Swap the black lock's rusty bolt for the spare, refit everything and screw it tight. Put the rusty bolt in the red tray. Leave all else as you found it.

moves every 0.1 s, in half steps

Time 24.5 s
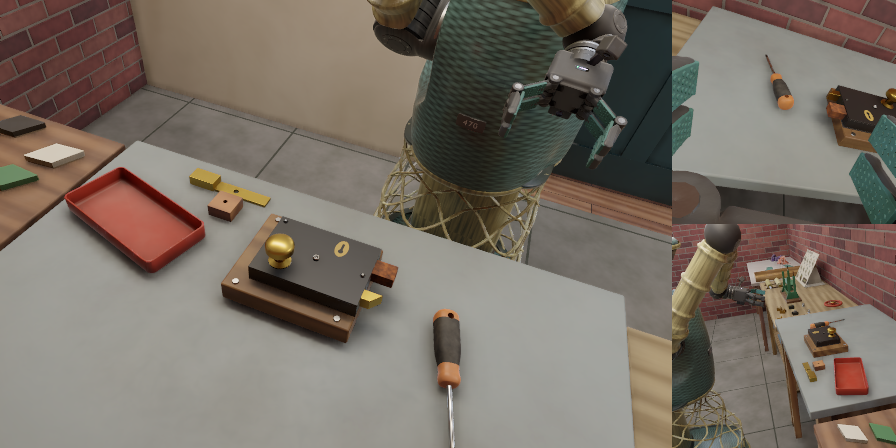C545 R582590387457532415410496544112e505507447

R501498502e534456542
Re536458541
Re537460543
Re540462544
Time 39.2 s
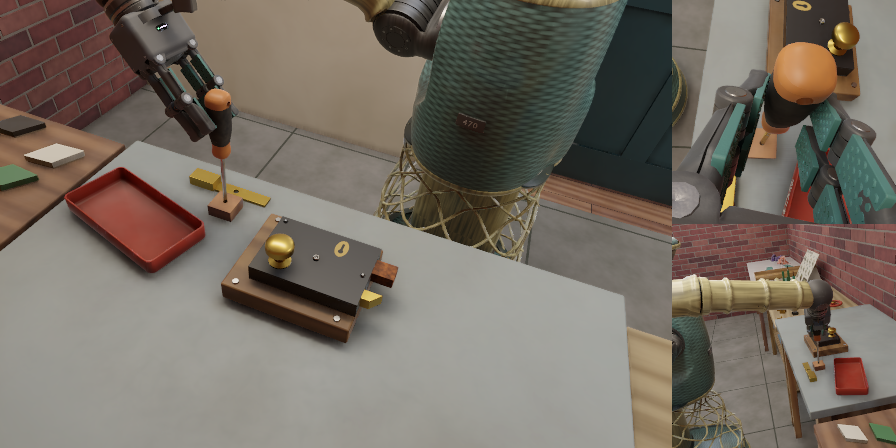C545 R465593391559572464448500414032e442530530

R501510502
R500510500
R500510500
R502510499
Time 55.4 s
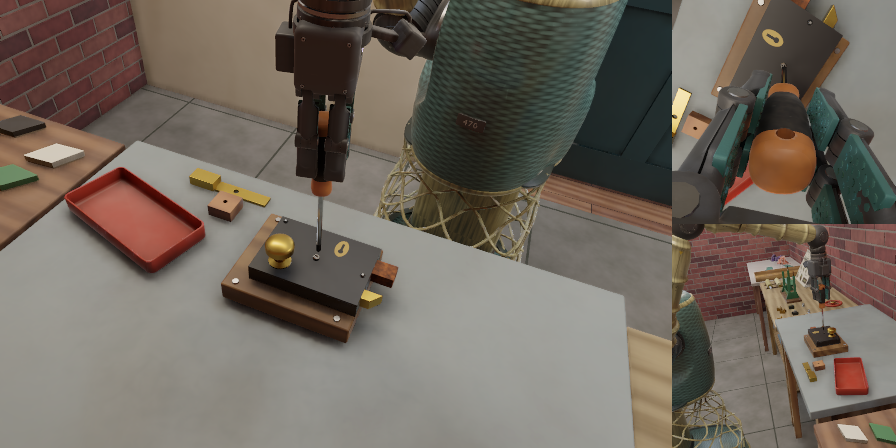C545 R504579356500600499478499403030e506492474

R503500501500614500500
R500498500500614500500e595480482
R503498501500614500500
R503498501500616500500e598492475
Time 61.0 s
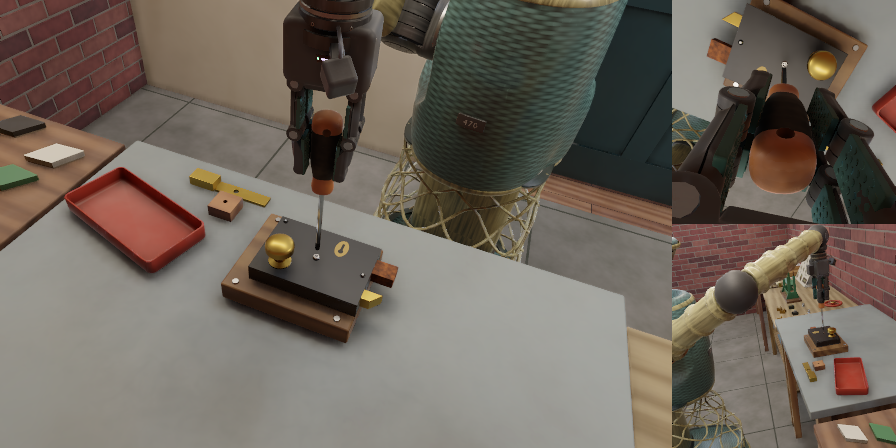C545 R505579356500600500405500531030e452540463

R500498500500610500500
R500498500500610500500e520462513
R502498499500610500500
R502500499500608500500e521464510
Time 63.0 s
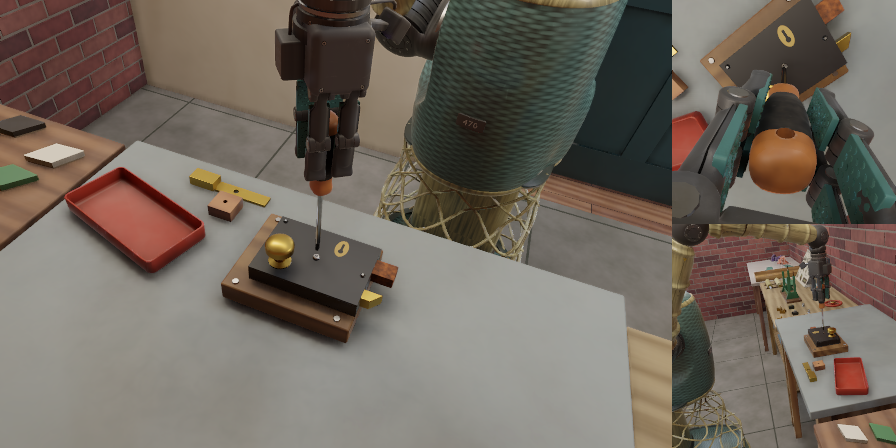C545 R504579357501600499520499402030e497495475

R503498501500614500500
R502500499500616500500e592470489
R502500499500614500500
R500498500500614500500e596482484
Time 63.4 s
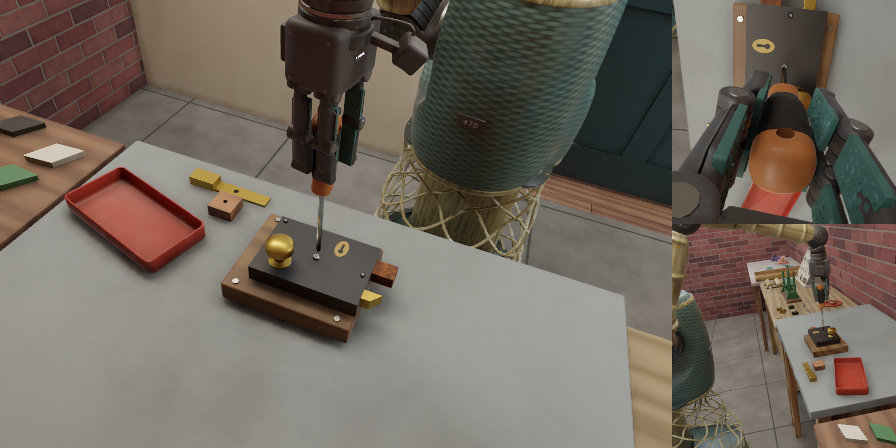C545 R505579356500600499439500421030e516489473

R501498502500614500500
R502498499500616500500e599492477
R502498499501588502500
R500498500501544502500
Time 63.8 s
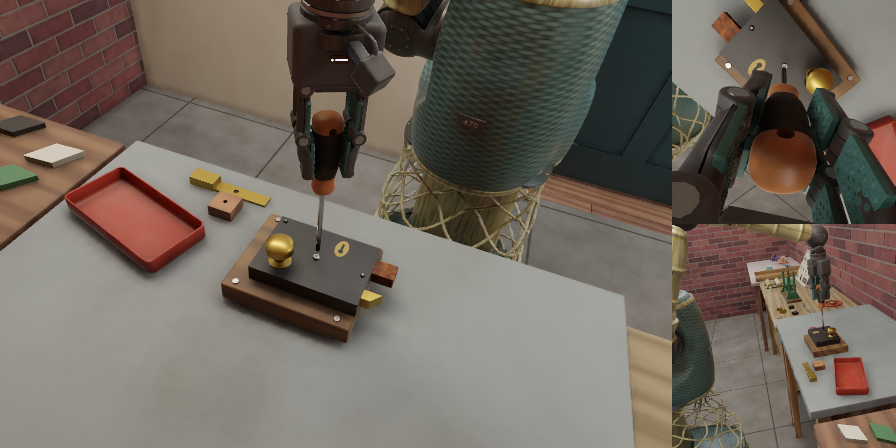C545 R505579356500600500401499487030e535487468

R500500500
hold
hold
R502504499
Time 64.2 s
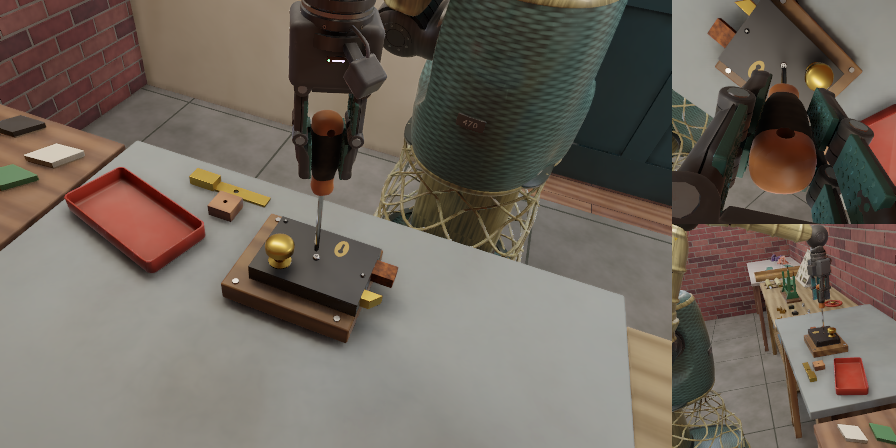C545 R505579356499600500400499492030e537487468

R500510500
R499516498
R500516500500492500500
R501510502500452500500e452502510
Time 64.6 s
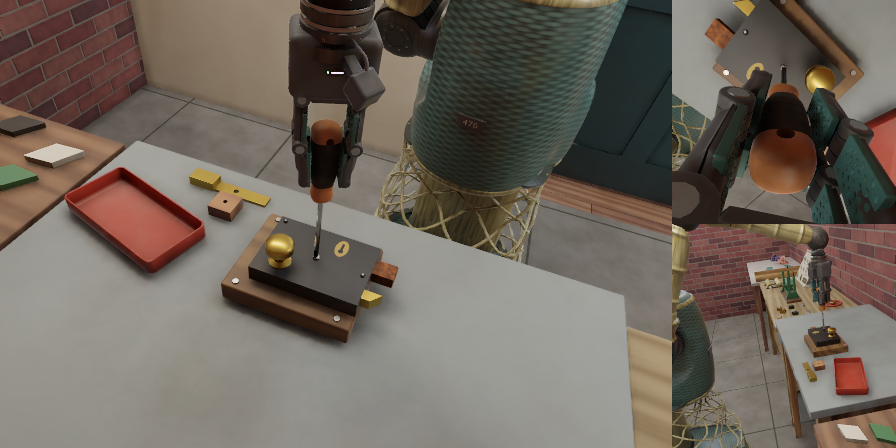C545 R505582356499600500401499490030e536488467

R501504502500408500500e414504521
R498502501501386497500
R497502499501384497500e390516520
R500504500501382497500
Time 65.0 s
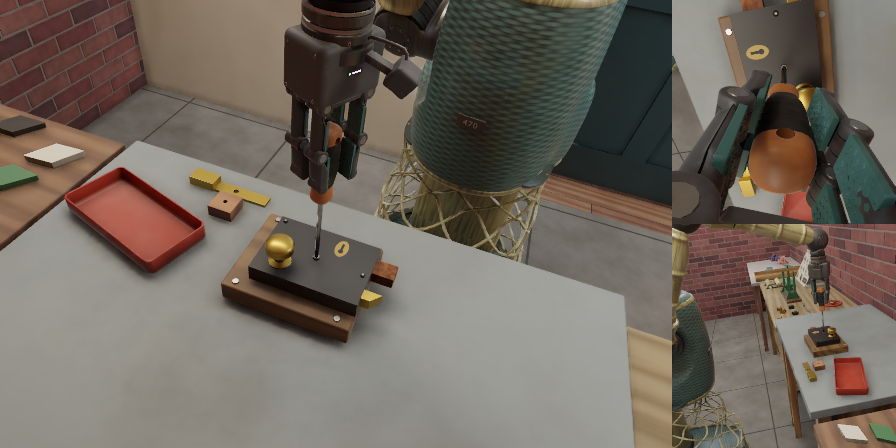C545 R505582356499600500435499424030e518489471

R500504500501382497500e393528514
R500504500501382497500
R498504501501382497500e400540507
R500504500501382497500
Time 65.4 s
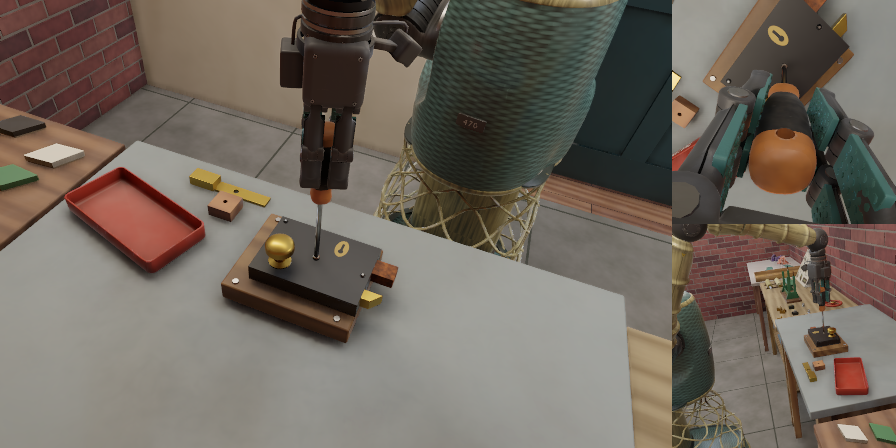C545 R505582356499600500506500400030e498495473

R500504500501382497500e407548500
R500504500502382496500
R498504501502382496500e420554494
R499506503502382499500
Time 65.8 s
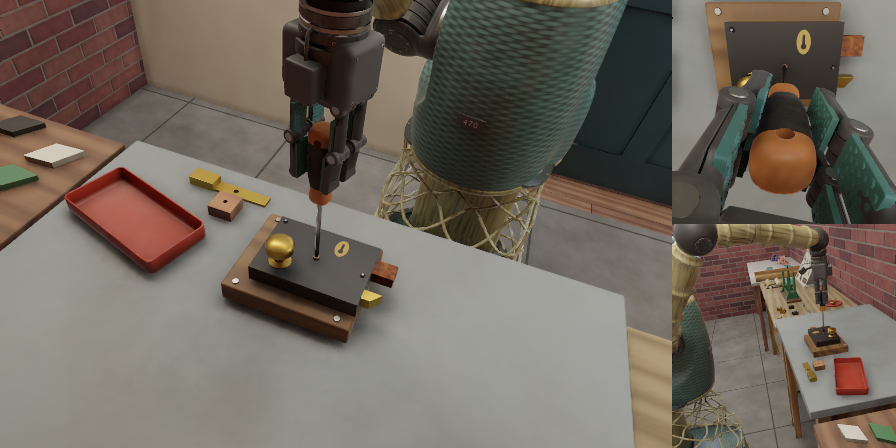C545 R504582356500600499586500449030e481505473

R501506502502382499500e433556488
R500506500502382499500
R497506499504382500500e444556483
R498506501503384501500
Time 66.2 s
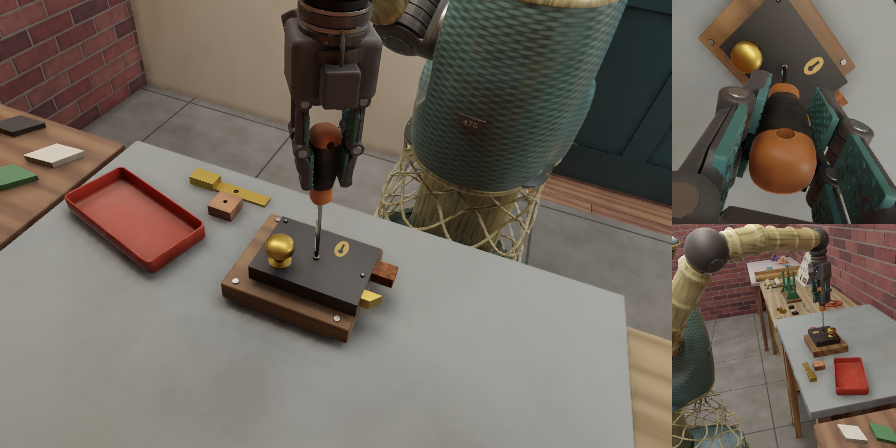C545 R504582356500600500594500533030e468515471

R498506501503386501500e457550485
R500506500501386502500
R500506500501388502500e466546484
R500506500501388502500
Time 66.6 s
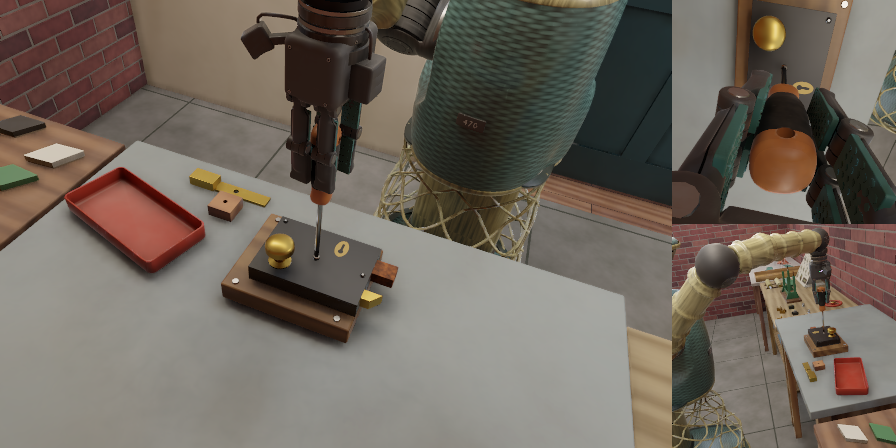C545 R504582356500600500538500592030e460525469

R500508500500388500500e470544486
R500508500500388500500e471544485
R500508500500386500500e474544486
R500508500502388499500e477542486
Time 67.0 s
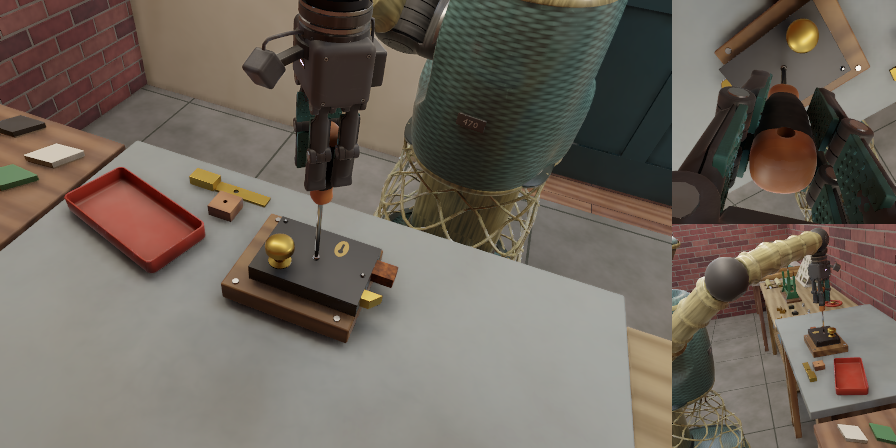C545 R504582356500600500458500591030e455534466

R501508502501390502500e479542485
R501508502501392502500e481540486
R501508502503392501500e483538487
R500508500503392501500e484538486
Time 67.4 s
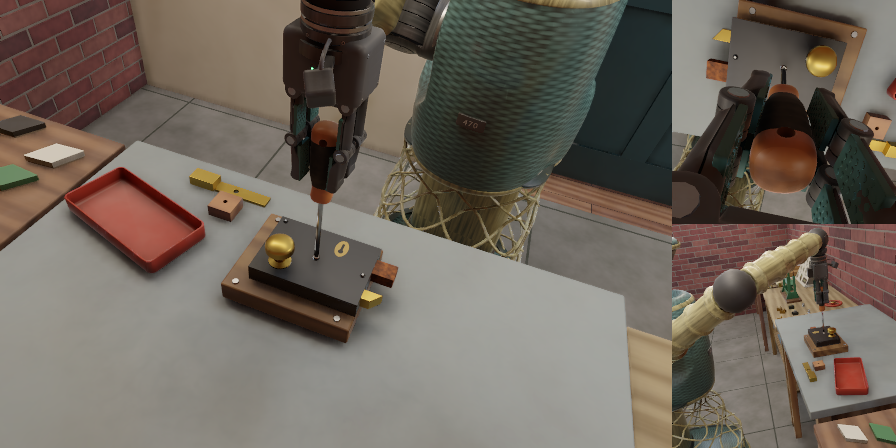C545 R505582356499600499406500533030e451541463

R500508500503392501500e486536485
R500508500503398501500e487534487
R500508500503436501500
R500508500503476501500
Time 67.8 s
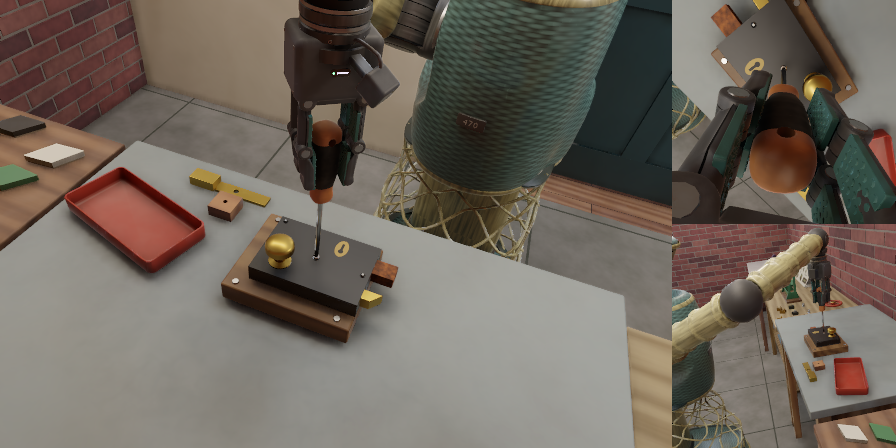C545 R504582356500600499405500468030e448547461

hold
hold
R500496500503516501500
R500486500503536501500
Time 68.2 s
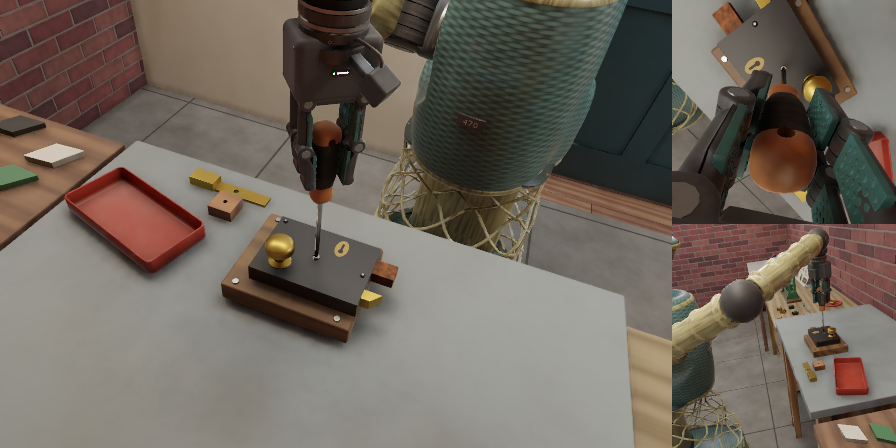C545 R504582356500600499404500470030e449547461

R503482501501566502500e515472505
R504484500501594502500e515468509
R500492500500608500500e515466512
R497496499500610500500e514464515
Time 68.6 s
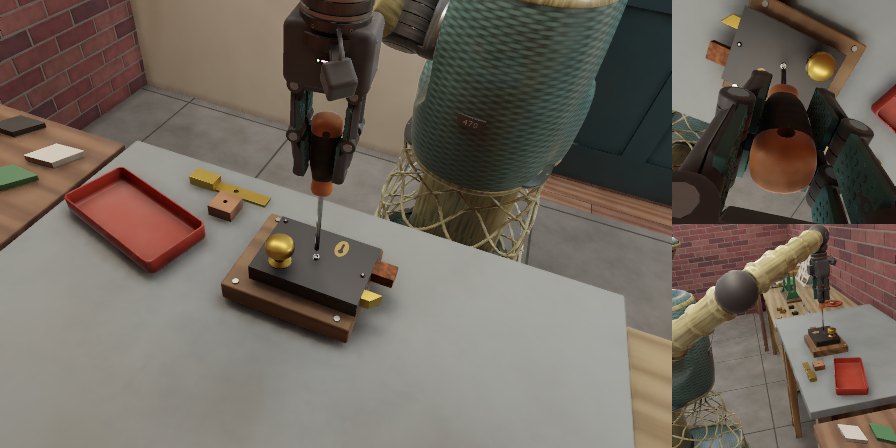C545 R504579356499600500405499532030e452540463

R500498500500610500500
R500498500500610500500e519462514
R501500502498608501500
R501498502498610501500e521464515
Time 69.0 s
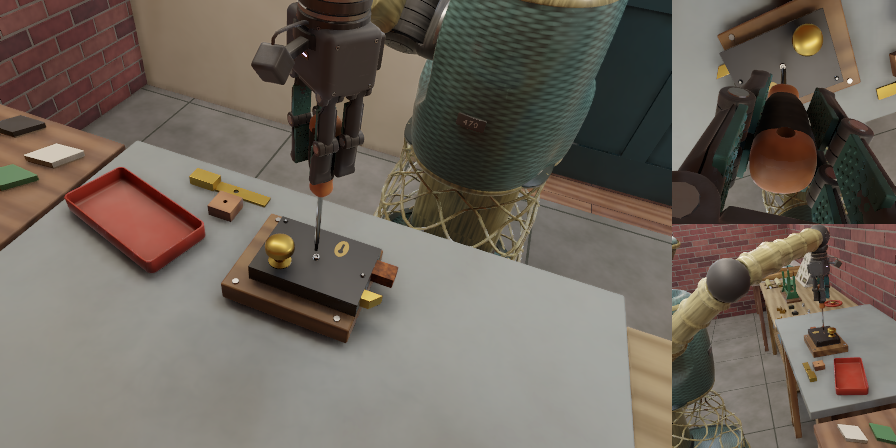C545 R504579356500600500457499590030e456532466

R501498502500610500500
R500498500500610500500e525464513
R500498500500612500500
R501498502500612500500
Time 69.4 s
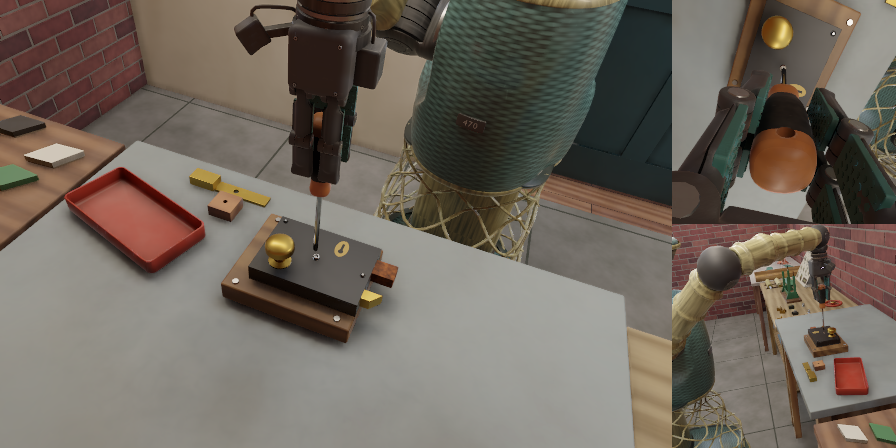C545 R504579356500600501537500593030e461524469

R501498502500614500500e533456515
R501498502500614500500
R501500502500616500500e539456513
R503498501500616500500
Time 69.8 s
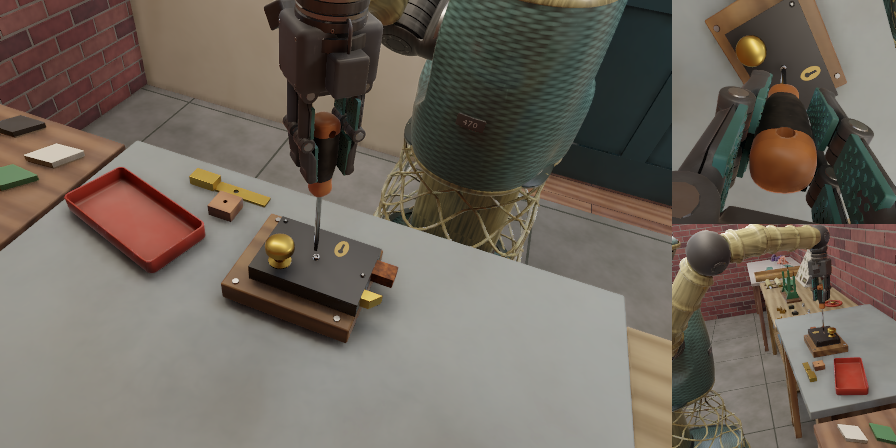C545 R504579357500600501594499533030e469514472

R503498501500614500500e550454511
R503498501500616500500
R503498501500616500500e558454508
R503498501500616500500
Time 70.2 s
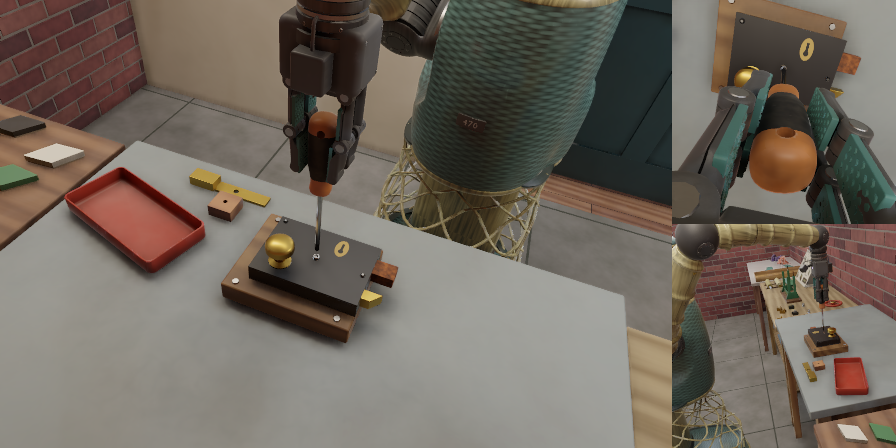C545 R504579357501600500587499451030e481504474

R502500499500614500500e569458504
R502498499500616500500
R502498499500616500500e580460499
R503496501501616502500e581462496
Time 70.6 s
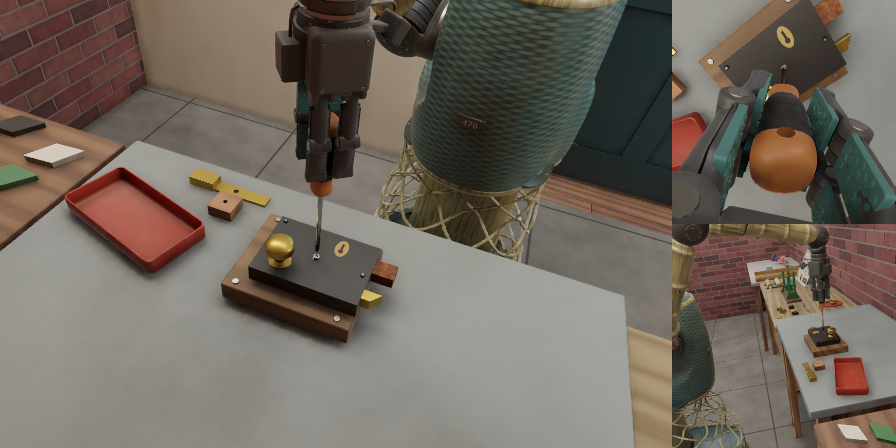C545 R505579356501600500520499402030e497495474

R502498499501614502500
R501500497500614500500
R502498499500614500500e594476488
R500498500500614500500
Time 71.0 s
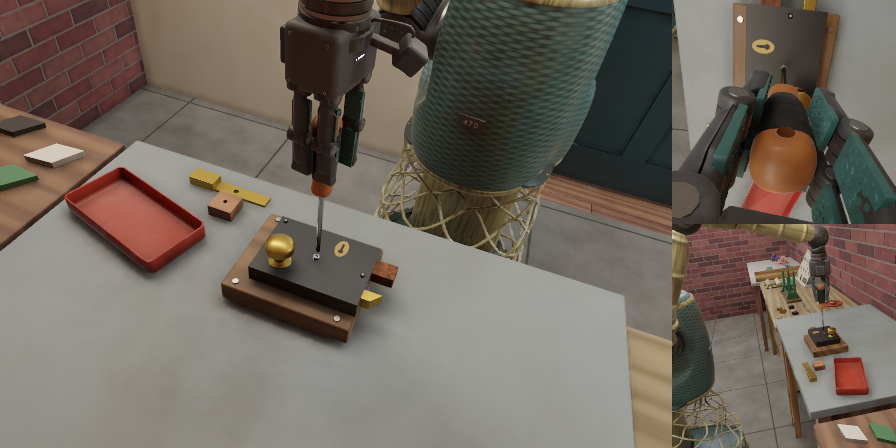C545 R505579356500600500448500414030e516489472

R500498500500616500500e597486481
R502498499501614502500
R502498499501590502500e577498479
R500500500499544503500
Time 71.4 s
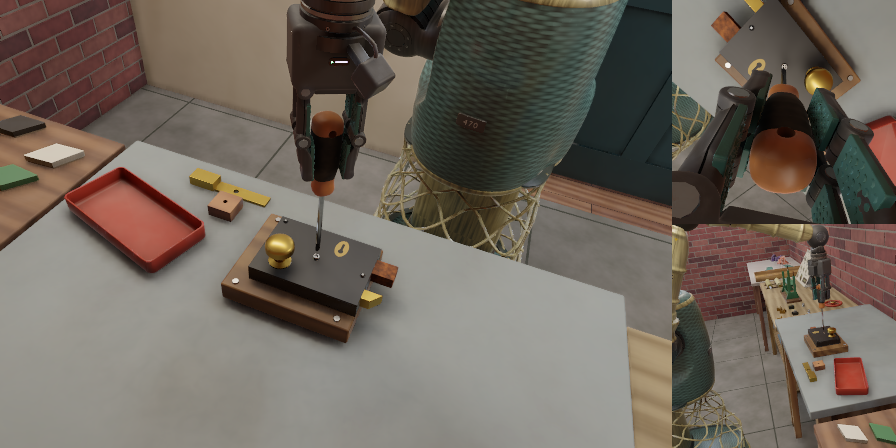C545 R505579356500600500401500487030e535487468

R498500501498510501500
hold
hold
R502500499502500499500
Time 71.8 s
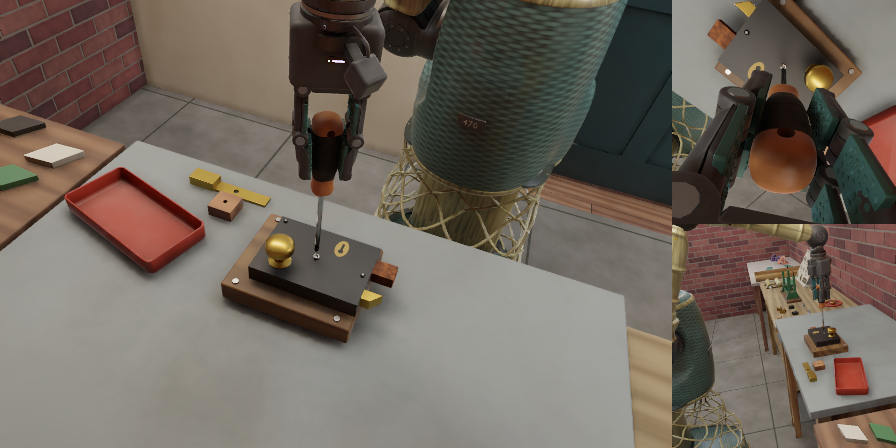C545 R505579356499600499400499492030e536487468

R500500500
R500504500
R503510501
R503516501
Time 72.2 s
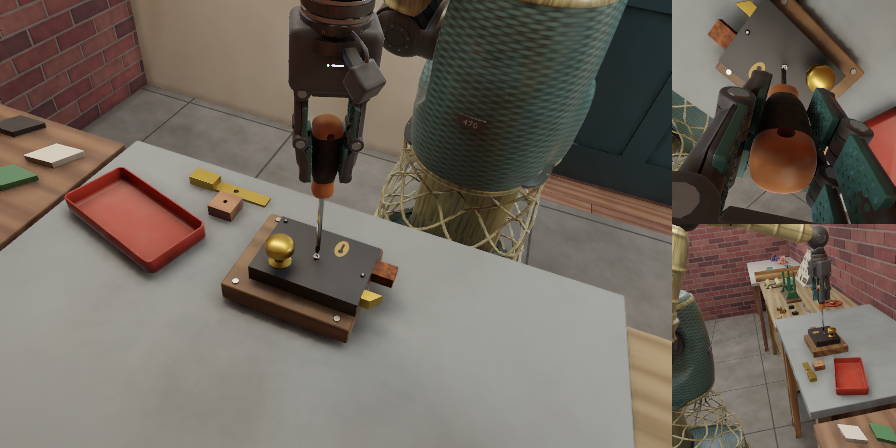C545 R505580356500600500400500492030e536487467

R500516500500492500500
R500510500500452500500
R501508502500408500500e417504519
R501506502501386497500e392510524
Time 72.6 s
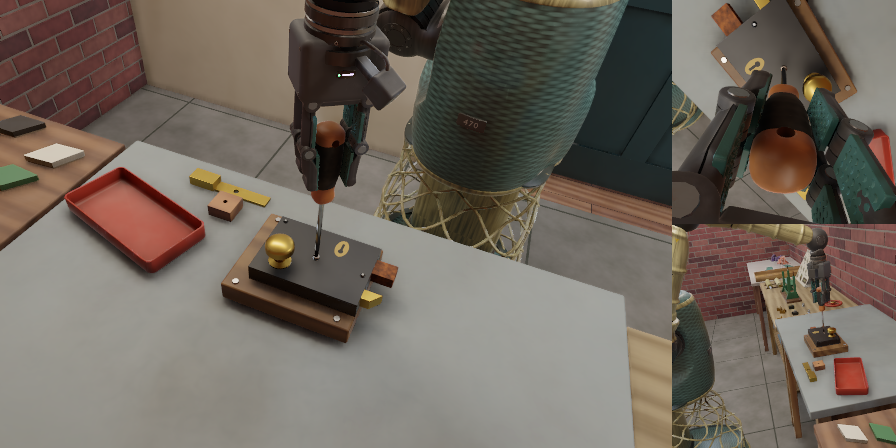C545 R505582356498600500409498459030e529488469

R498506501501380497500
R498506501501380497500e389524519
R501506502501380497500
R499506503501382497500e393534511
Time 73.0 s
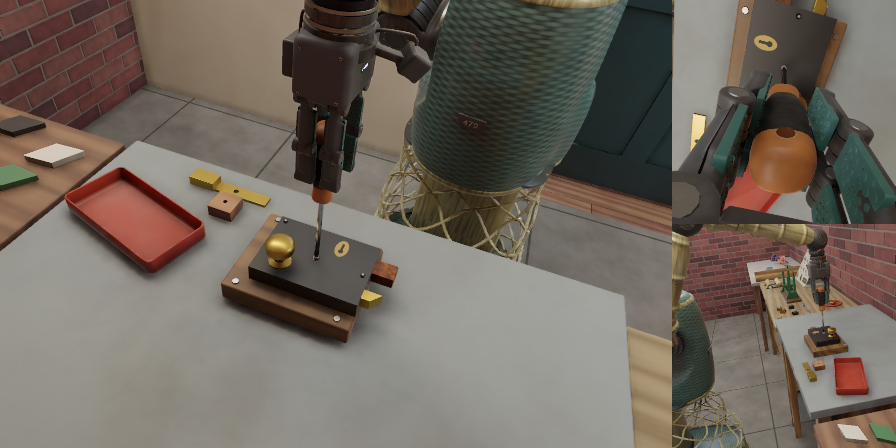C545 R505582356499600499473499404030e508491473

R498506501501380497500
R498506501502382496500e400546502
R500506500502382496500
R498506501502380496500e411554495
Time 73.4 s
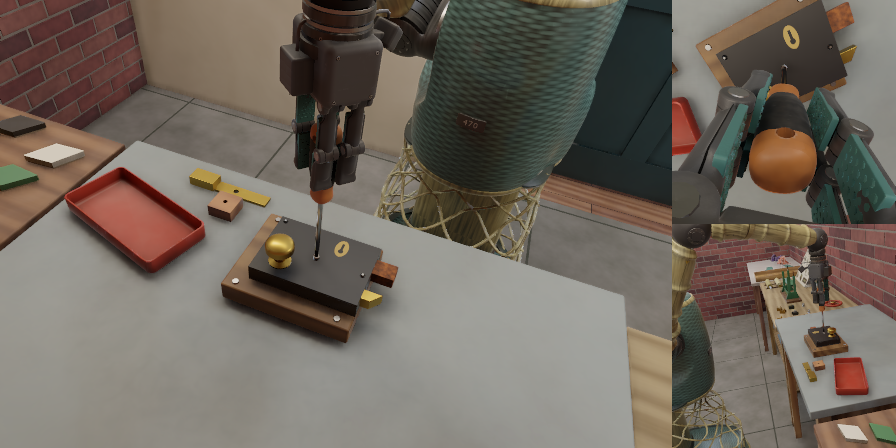C545 R505582356499600499556500417030e489499474

R499506503502380496500
R498506501503382498500e424556492
R498506501502382499500
R498506501503380498500e436558486
